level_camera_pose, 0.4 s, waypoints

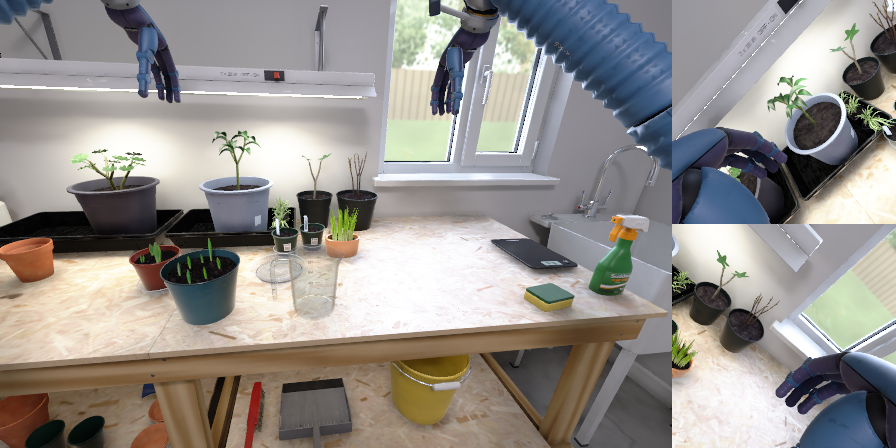R 243 -22 676, 0 100 0, 0 0 100, 90, tips 15 -12 143, 23 93 142, 6 93 142, -10 94 137. L -365 -35 643, 0 100 0, 13 0 -99, 116, tips 15 27 139, 23 -111 142, 6 -111 142, -10 -112 137. Camera 444, 1 35 93, 100 -2 0
R561495419500600500500500600090t500500500i500500500m500500500r500500500 L409491411500600500513500401116t500500500i500500500m500500500r500500500

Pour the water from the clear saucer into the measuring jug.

R546507422500600500526500597067t500512500i500488500m500487500r500488500
